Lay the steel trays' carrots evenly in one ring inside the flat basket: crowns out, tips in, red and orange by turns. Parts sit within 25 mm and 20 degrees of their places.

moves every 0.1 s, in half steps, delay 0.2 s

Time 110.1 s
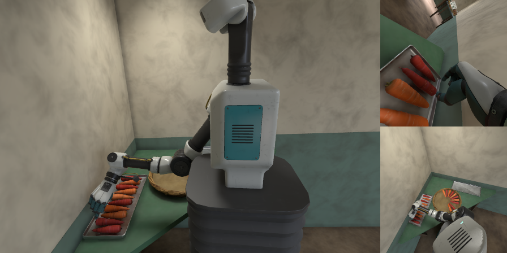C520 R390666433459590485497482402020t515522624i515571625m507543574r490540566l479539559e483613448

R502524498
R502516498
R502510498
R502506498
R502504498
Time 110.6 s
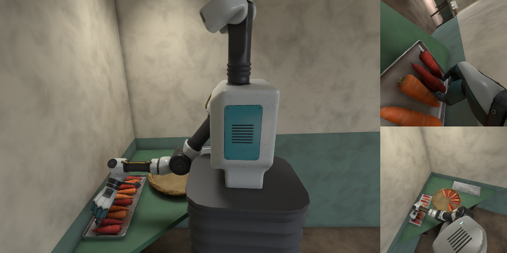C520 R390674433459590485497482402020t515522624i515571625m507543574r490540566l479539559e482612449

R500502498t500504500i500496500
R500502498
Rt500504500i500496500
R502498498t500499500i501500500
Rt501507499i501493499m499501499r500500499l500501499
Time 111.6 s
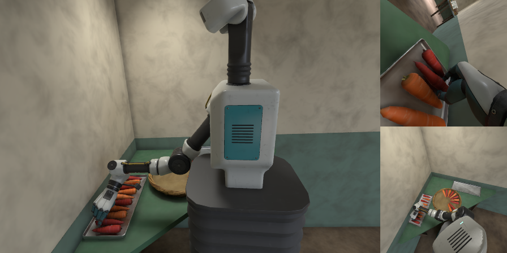C520 R390676433459590485497482402013t515527624i516567625m507543572r490540564l479540557e481612449

R504456502m500500497r500500497l500500498
R510426509500496500500m500500497r500500497l500500498
R530416532502490500500
R559422563504482500500m500500497r500501497l500501498
R581446588504474500500
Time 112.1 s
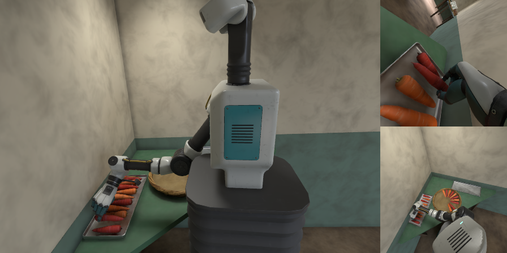C520 R391665435459590485498482402013t515527624i516566625m507543567r490540559l479540554e485615450

R593468601504470500500
R595486603504470500500m500501498r500501499l500501499
R595494603506470500500
R595496605506468500500
R597498605504468500500m500501499r499501499
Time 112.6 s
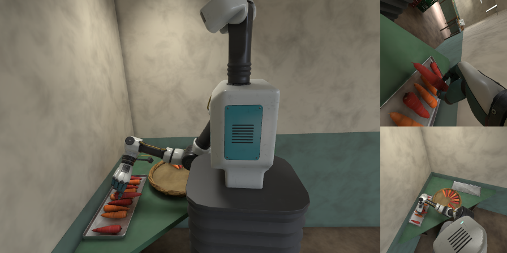C520 R412655458462590480520487403014t515527624i516566625m507544564r490541557l478541552e499617472

R597498603504468500500
R595498603504470500500
R589500599504472502500
R579504588504474502500
R561508565504480500500
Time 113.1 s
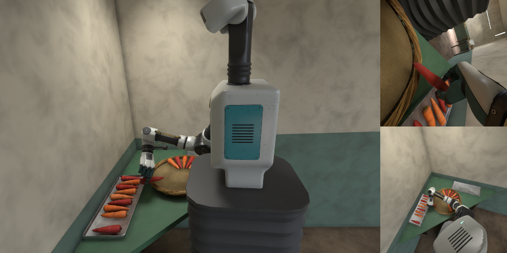C520 R436655485467591474546491412014t515527624i516566625m507545562r490542556l478542551e514610496

R540512540502486500500
R519512517
R506506504
hold
hold
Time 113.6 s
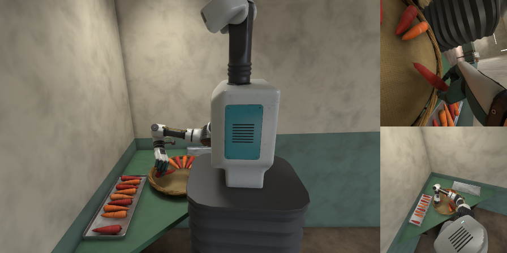C520 R448659498470591471558493418014t515527624i516566625m507545562r490542556l478542551e518606501

hold
R500508500
R500522500
R500532498t503519494
R498536496t502514496i501486496
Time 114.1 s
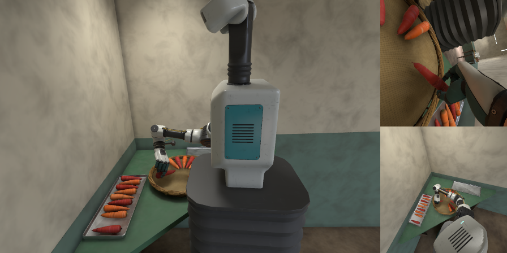C520 R448661498470591471557493418014t515527624i516566625m507545562r490542556l478542551e517607500

R500530496t500505499i500495499
R500520498t499499500i500501500
Rt499497500i501503500
R500494498
Rt500499500
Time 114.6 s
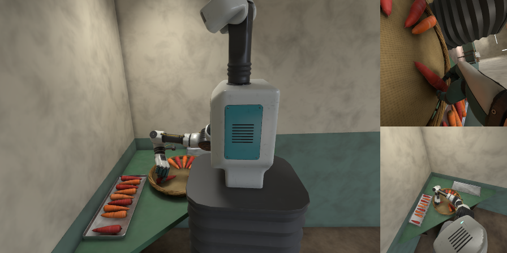C520 R447668498470591471557493418017t515525624i515569625m507545562r490542556l478542551e514609496

Rt500499500m500499502r500499502l500499501
Rm500499507r500499504
Ri499501500m500499508l501498505
Rm500499507r500499506l501499503
R502490498m500500505l500499503
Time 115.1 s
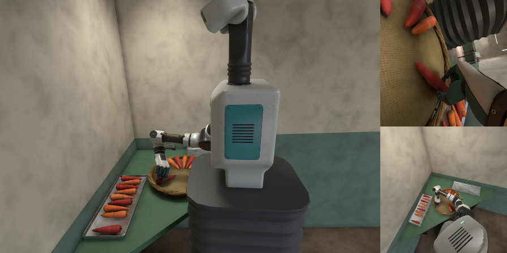C520 R448667498470591471557493418019t515523624i516570625m507544568r490541559l478540553e514609497

R502478498m500500502r500499505l500500502
R491462489502504500500m500500502r500500502
R471448474502510500500r500500502l501500502
R442452453502518500500m500500502
R417470434502526500500l500500502
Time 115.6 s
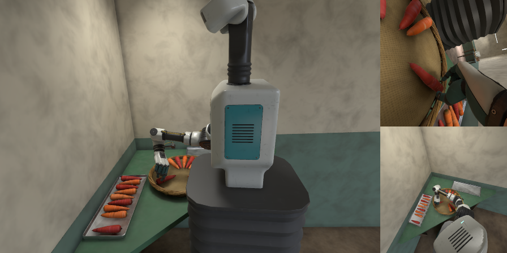C520 R444660495469591474553494416019t515523624i515571625m507543573r490540565l478539558e516608498

R400488419502532502500l500500502
R394496414504534502500
R395498412504534502500
R394496414504534502500
R394496414504536502500
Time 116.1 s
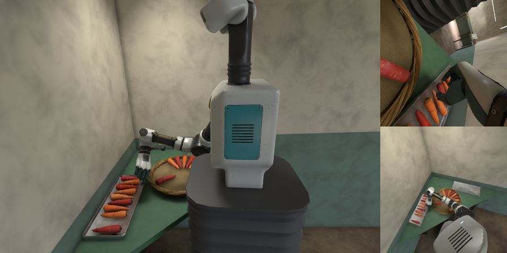C520 R421658478463592484531496405019t515523624i515571625m507543574r490540566l478539560e502614482

R396498416504534502500
R404506421504532502500
R416516431504528500500
R441526451504520500500
R467528472504512502500
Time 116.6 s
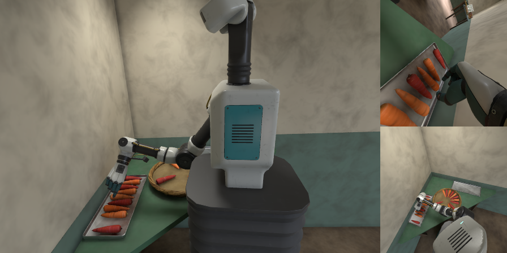C520 R395660458460592498503499400019t515523624i515571625m507543574r490540566l478539560e485613460

R491524489
hold
hold
R502498498500500500500
hold
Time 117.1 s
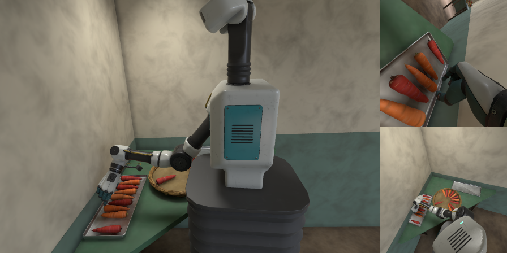C520 R390664454459591501498501400019t515523624i515571625m507543574r490540566l478539560e482612456

hold
R502512500
R502530500
R500540500500502500500
R500538500
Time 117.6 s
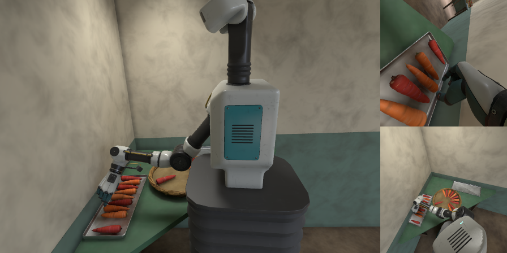C520 R390668454460591501498500400019t515523624i515571625m507543574r490540566l478539560e482612456

R502530498
R502520498t500504500i500496500
R502510498
Rt500504500
R502500498t500499500i500499500
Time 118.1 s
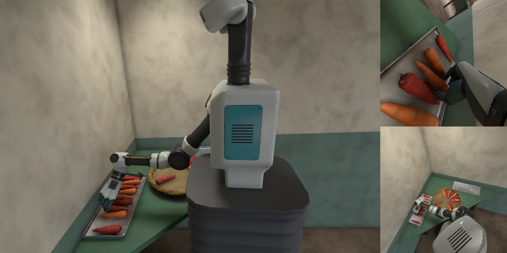C520 R390675455459591502497500400016t515525624i515569625m507543574r490540566l478539560e480610456

Rt501507498i501492498m500500499r500500499l501500499
Rt501515496i502485496m500500497r500500497l501500497
Rt502520495i503482495
Rt502518495m500500497r500500497l501500497
R502490498t502519495i503482495m500500497r500500497l501500498
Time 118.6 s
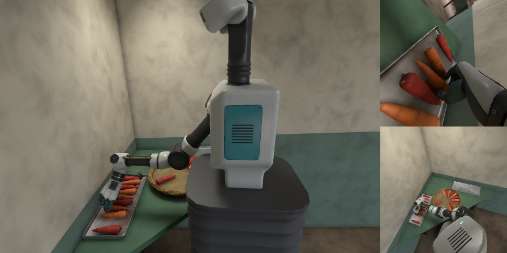C520 R390676455460591502497500400013t515527624i515567625m507543572r490540564l479539557e480610456

R502480498t502518495m500500497l501500498
R504460500m500500497r500500497l500500498
R508432504500498500500m500500497l500500498
R525418523498496500500
R549422549496492500500m500500497r500501497l500501498
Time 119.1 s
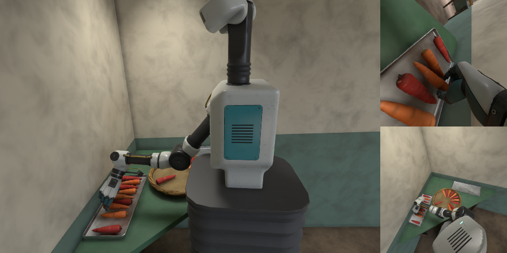C520 R391669455459591501497500400013t515527624i516567625m507543567r490540560l479539554e482612457

R572444570494486500500
R584462585494484500500
R587480589492484500500m500501498r500501499l500501499
R587490589492484498500
R587496589492484498500
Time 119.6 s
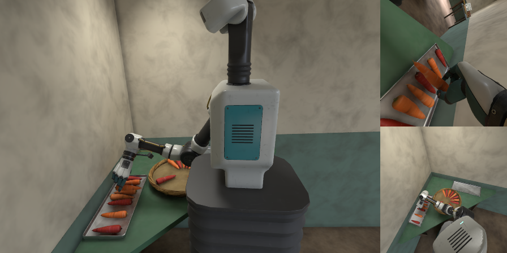C520 R410656475460591492509495401013t515527624i516567625m507544564r490541557l478541552e496615475

R587498589494484498500t503518495m500501499r500501499l500501499
R589498591494482500500
R587496589492482500500
R582500584492484498500
R574504574494488498500
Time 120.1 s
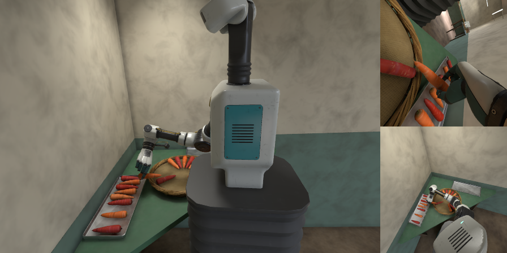C520 R430656496462591481523490403014t516527624i516567625m507545562r490542556l478542551e512607499

R557510555496490498500
R536514532
R515512513500496500500
hold
hold
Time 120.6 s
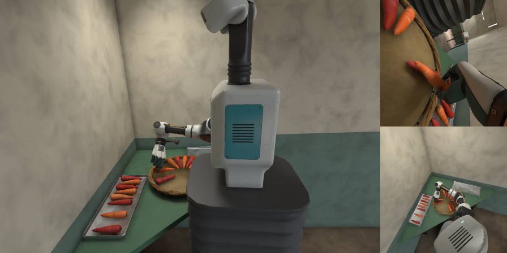C520 R443659509465590476530486406014t516527624i516567625m507545562r490542556l478542551e517602506

hold
hold
R500508498
R500522498
R500534498500500498500
R502536498t501514496i501486496r500501500
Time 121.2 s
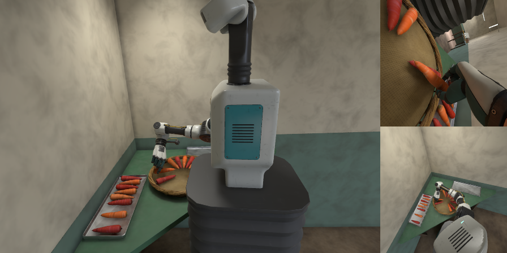C520 R442660509465590476530486406014t516527624i516567625m507545562r490542556l478542551e515603504

R502530498t500505499i500495499
R502518498t500499500i500501500r500499500
Rt500497500i501503500r500499500
R502494498
hold
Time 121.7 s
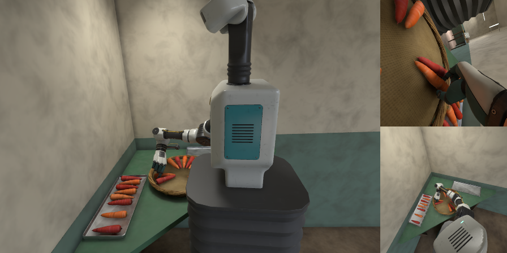C520 R442668509465591475530486406016t516526624i516568625m507545562r490542556l478542551e512605501

Rt500499500m500499502r500500501l500499501
Ri499500500m500499505r500499504
Rt499499500i499501500m500499506l501498505
Rm500500506r500499507l501499504
R500490498m499500506l501499506
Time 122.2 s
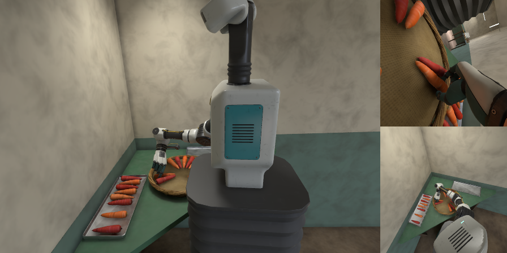C520 R443668509465591476530486406019t516524624i516570625m507544566r491541558l478541552e512604502

R500478498t500499500m499500505l500499504
R495462490500502500500m500500502r499500502
R484446471502506500500m500500502r499500502l500500502
R463450444506510502500
R444468417508516502500r500500501
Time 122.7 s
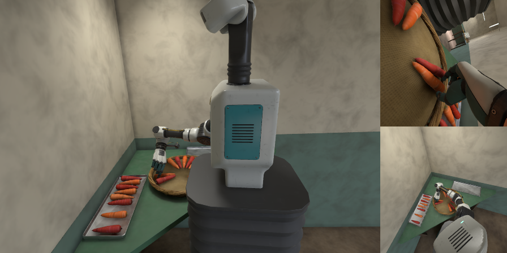C520 R442663508465591476529486405020t515523624i515571625m506544573r490540565l478539558e515604503

R429486396508520502500
R424494392508522502500
R424496392508522502500
R424498394510522503500
R429504400510520503500
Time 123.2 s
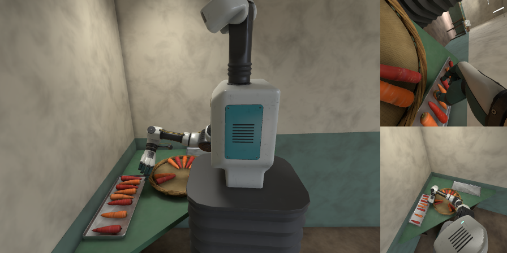C520 R426658486461591488514493401020t515523624i515571625m506544574r490540566l479540560e511614489

R439516413508518500500
R457526438506514500500
R478528465
R493520488
R500508498
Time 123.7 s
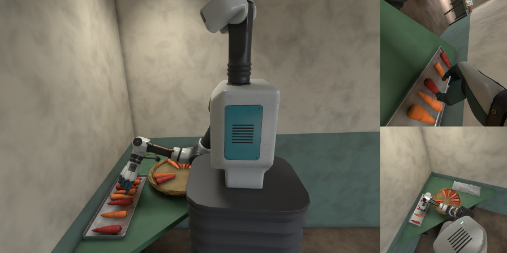C520 R410663465460592500499500400020t515523624i515571625m506544574r490540566l479540560e502620467

R502500498
hold
hold
hold
hold
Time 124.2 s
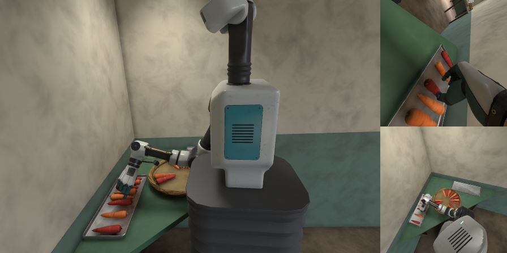C520 R410664465460591500499500400020t515523624i515571625m506544574r490540566l479540560e502620466

R502514498500502500500
R504530498
R504540496
R502540496
R502532498
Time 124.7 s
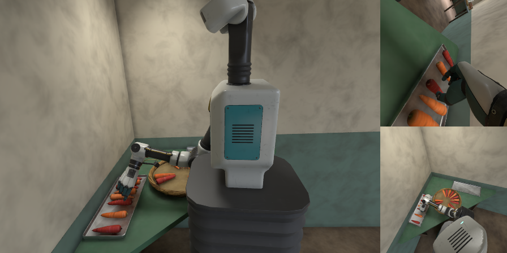C520 R410668464460592501498500400020t515523624i515571625m506544574r490540566l479540560e502621465

R502522498t500504500i500496500
R502510498
Rt500504500i500496500
R500498500t500501500
Rt500506499i500493499m500500499r500500499l500500499
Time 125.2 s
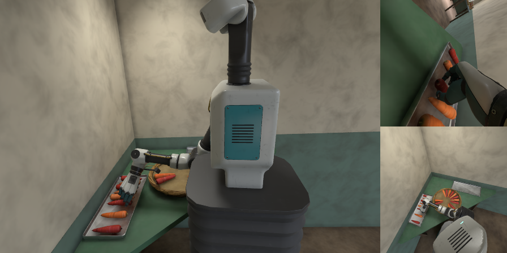C520 R410675464460591501498500400016t515525624i515569625m506544574r490540566l479540560e501621464

Rt501513496i502486496m500500497r500500497l500500497
Rt502519494i503481494l501500497
Rm500500497r500500497
R502488498t502519495i502482494m500500497r500500497l501501498
R502474498m500500497l501500498
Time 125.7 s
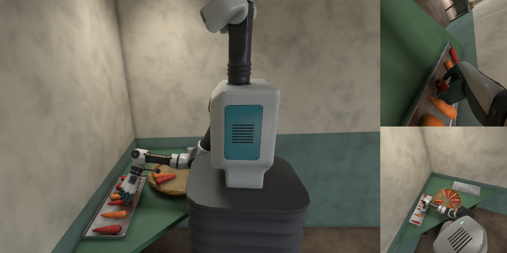C520 R410675464460591501498500400013t515527624i516567625m506544571r490540563l479540557e501621465

R506452498500502500500m500500497r500500497l500500498
R516428501500506500500m500500497r500501497l500500498
R540420506502518500500
R573430512502532500500m500500497r500501497l500501498
R605452520502546500500
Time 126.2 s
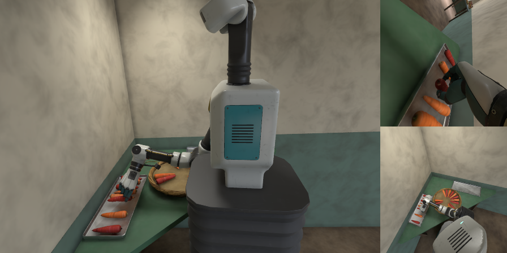C520 R412665465460591502495500400013t515527624i516567625m506544567r490540559l479540554e507622467

R625470525502556500500
R635484525502562498500m500501498r500501499l500501499
R639492525504564498500
R637496525504564498500
R633498527504562498500r499501499l500500499
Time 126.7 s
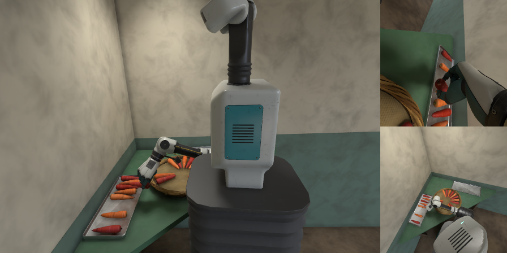C520 R441656472466592522451502413014t515527624i516567625m506544563r490542557l478541552e548622474

R627498527502560498500
R623500527502558496500
R611502524502552496500
R595506521504546496500
R571512516504534498500
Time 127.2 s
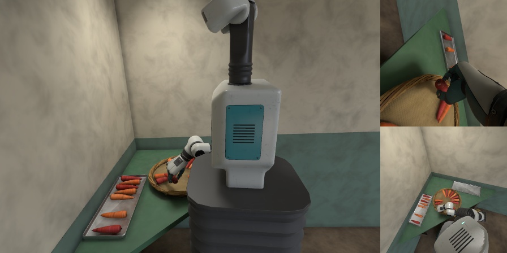C520 R475655480484592537414505449014t515527624i516567625m506545563r489542556l478542551e583604473

R546516510502524498500
R522514505502512498500
R506508500
R500502498
hold
